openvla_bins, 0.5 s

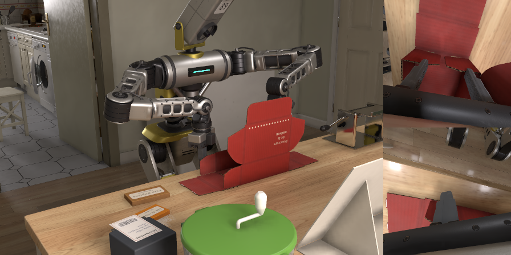R 38 125 1629, 3 96 29, 49 -27 83, 0. L 299 60 1648, 4 96 26, 51 21 -83, 70. Base. Camera 1397, -3 -96 -29

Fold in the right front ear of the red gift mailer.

151 144 96 130 197 149 1 128 128 128 128 128 128 166 128 128 128
